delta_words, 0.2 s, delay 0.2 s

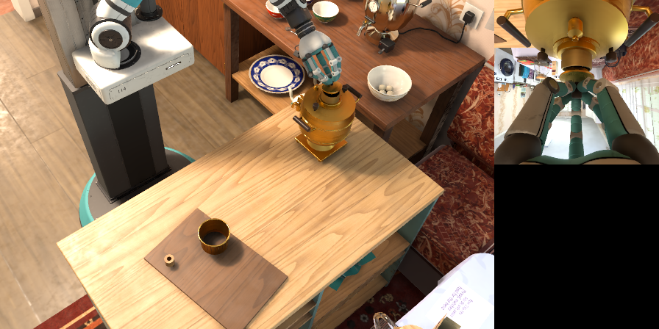R 276 1072 1145, 49 58 -65, 76 -66 -1, 13, tips 0 -16 146, 15 -5 146, 8 11 146, -9 11 146, -13 -4 146. Base. Camera 1373, 2 80 60, 100 -2 0

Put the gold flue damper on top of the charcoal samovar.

R left 1 down 9 tipaway 3 tipleft 3 close 13t498514492i479507486m492487491r515482485l512505493 B500500500
